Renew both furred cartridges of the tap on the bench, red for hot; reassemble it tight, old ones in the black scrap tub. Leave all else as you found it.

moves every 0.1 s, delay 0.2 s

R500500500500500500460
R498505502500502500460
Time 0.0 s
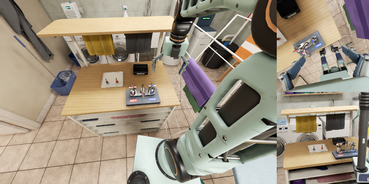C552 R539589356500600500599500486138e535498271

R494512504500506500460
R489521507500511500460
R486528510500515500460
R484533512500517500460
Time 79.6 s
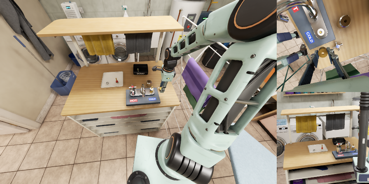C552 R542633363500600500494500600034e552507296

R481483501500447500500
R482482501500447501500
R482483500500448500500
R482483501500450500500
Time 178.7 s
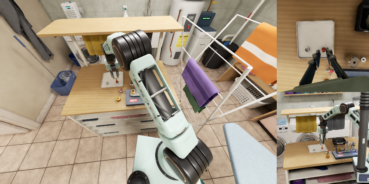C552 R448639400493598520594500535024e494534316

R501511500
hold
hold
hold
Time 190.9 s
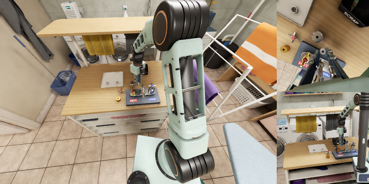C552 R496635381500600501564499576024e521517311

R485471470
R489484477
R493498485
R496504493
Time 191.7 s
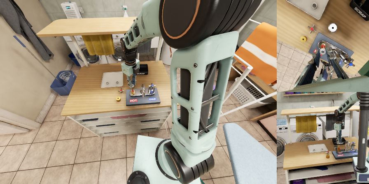C552 R487621363500600500564500576024e521507295

R500503501
R500505501
R501506500
R500506500
R500505500
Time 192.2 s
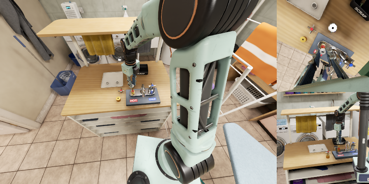C552 R487623363500600500564500576024e521507296

R500505500
R500506500
R500506500
R500505500
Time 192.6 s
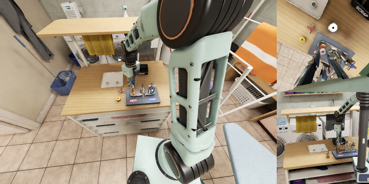C552 R487625363500600500564500576024e520508297

R500505500
R500505500
R500506500
R500506500
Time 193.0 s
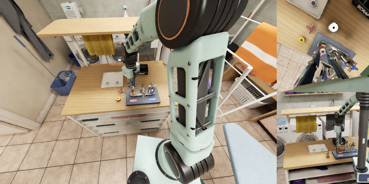C552 R487627363500600500564500576024e520508298

R500506500
R500505500
R500505500
R500505500
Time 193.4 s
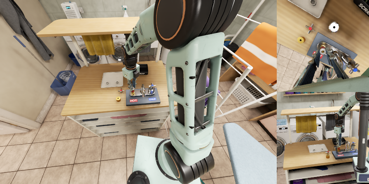C552 R487630363500600500564500576024e519509299

R500505500
R500505500
R500506500
R500506500
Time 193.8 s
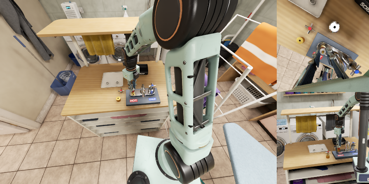C552 R487632363500600500564500576024e519510300

R500506500
R500505500
R500505500e496502501
R500505500e495502501
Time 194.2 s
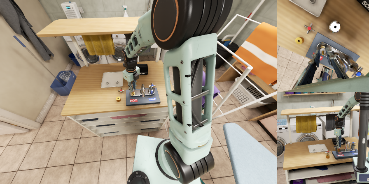C552 R487635363500600500564500576024e518511301

R500500500e501500500
hold
hold
hold
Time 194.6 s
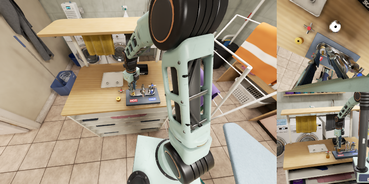C552 R487636363500600500564500576024e518511302

hold
hold
R500500500500500500515
hold
hold
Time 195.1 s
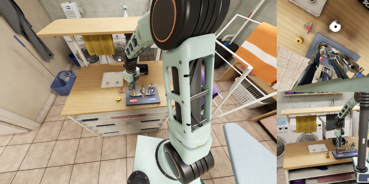C552 R487635363500600500564500576024e518511302

hold
hold
hold
R500489500
R500476500
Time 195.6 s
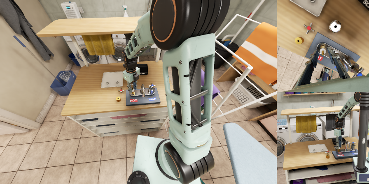C552 R487635363500600500564500576039e518511302

R499462499
R496459498499500500511
R482478494
R468503489
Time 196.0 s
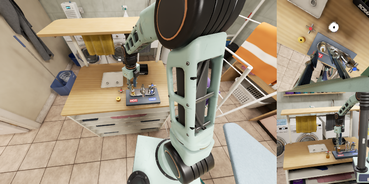C552 R487626363500600500564500576039e520508297

R461523487
R462532487
R462536487
R463534488
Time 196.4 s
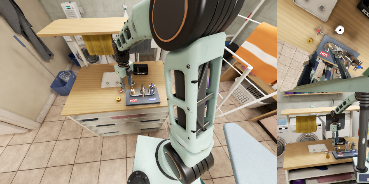C552 R476624359500600500564500576050e516508296

R470529489
R479520493
R489510496501500501500
hold
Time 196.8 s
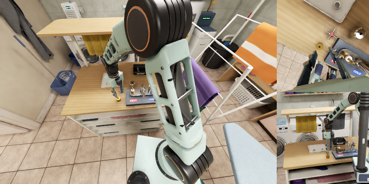C552 R462637354501600499564500576050e506515302

hold
hold
R500507500
R500514500
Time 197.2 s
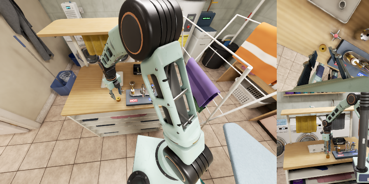C552 R458641353500600500565500576050e504516302

R500520500
R499522501
R500521500
R500516500
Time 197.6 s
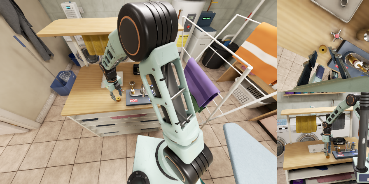C552 R458645353500600500565500576050e503518304

R500509500
hold
hold
hold
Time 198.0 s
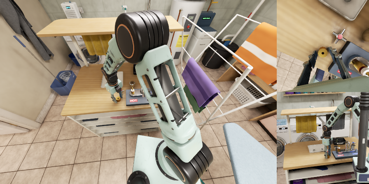C552 R458653353500600500565500576050e500521307

R500500499500500500460
R500500500500500500460
R500500500500500500460
R500500500500500500460
R500500500500500500490
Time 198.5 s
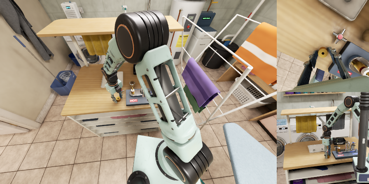C552 R458653353500600500565500576043e500521307

R500500500500500500490
R500500500500500500490
hold
hold
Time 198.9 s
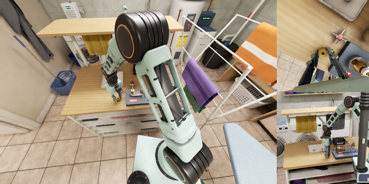C552 R458653353500600500565500576035e500521307

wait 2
R502492500500497500500
R505483501500492500500
R510479502500477500500
R515480503500462500500
R517481504499455500500
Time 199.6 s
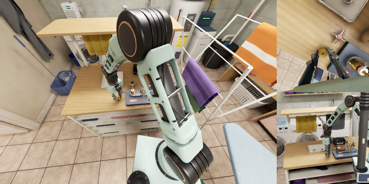C552 R459650353500600500560500580035e502520306

R519480505499452499500
R519480505500451499500
R519481504500452500500
R519480504500450500500
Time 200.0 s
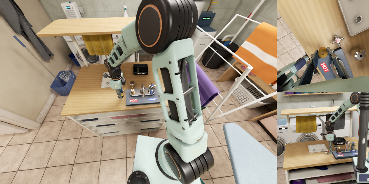C552 R466641355500600500501500600035e513515306

R520480504500450500500
R519481504499452500500
R519481504499452500500e519494495
R519480505500451500500
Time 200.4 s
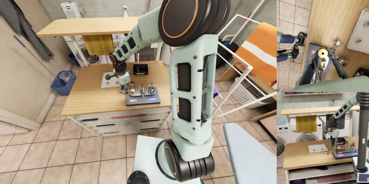C552 R474632357500600500433499575035e524512305

R518480504500451500500
R519481504500452499500
R518482504500455500500
R514486503500463500500
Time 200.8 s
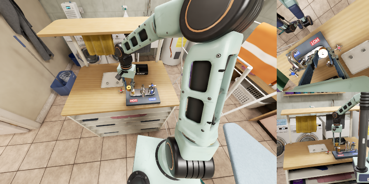C552 R482624358500600500401500512035e533509303

R510490502500473500500
R505495502500485500500
R502498501
hold
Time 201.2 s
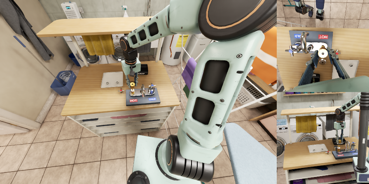C552 R488618360500600500409500458035e540508300

hold
R497505505
R495511510
R495520509
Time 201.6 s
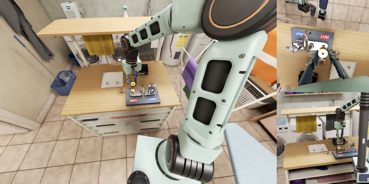C552 R489617360500600500411500454035e540508300

R498525504
R500524500
R500520500
R500511500
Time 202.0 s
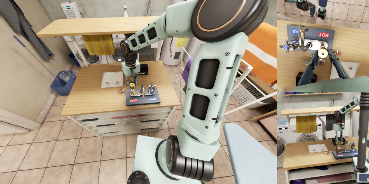C552 R487625363500600500411500454035e539512307

hold
hold
hold
R500501500
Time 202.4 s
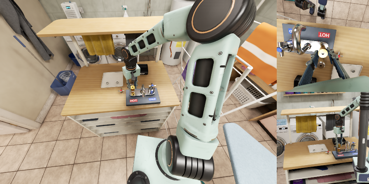C552 R487631363500600500411500454035e539514309

R500503500
R500505500
R500505500
R500505500
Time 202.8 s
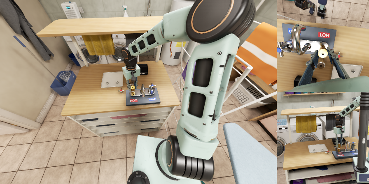C552 R487631363500600500411500454035e539514310

R500505499
R499505499
R499505500
R500505500
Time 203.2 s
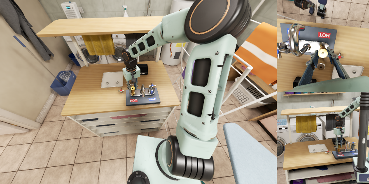C552 R487634363500600500411500454035e539515311

R501505500
R500505500
R500505500
R500505500
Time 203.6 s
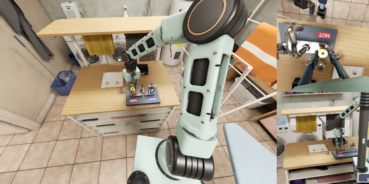C552 R487636363500600500411500454035e538516312

R500505500
R500500500
hold
hold
